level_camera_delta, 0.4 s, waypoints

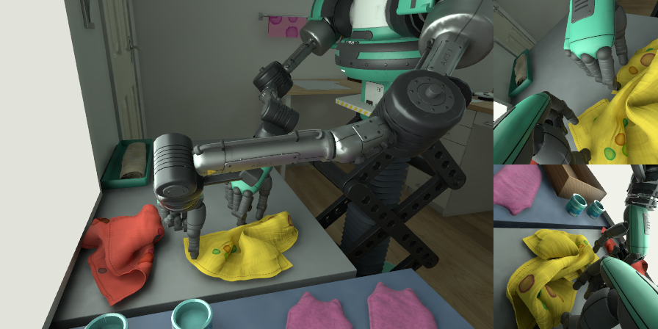R 17 344 522, -1 100 1, -62 1 -79, 22, tips 15 21 124, 15 73 125, 6 43 74, -10 40 66, -22 39 60. L -88 343 448, 1 100 0, 17 0 -99, 24, tips 15 -20 124, 15 -75 125, 6 -43 74, -10 -40 66, -21 -39 60. Base. Camera 1089, 1 39 92, 100 -2 0

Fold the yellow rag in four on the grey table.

R499505500500500500501t500499500i500500500m500500500r500500500l500501500 L500504500500500500501t500500500i500500500m500500500r500500499l500500500 B500500500
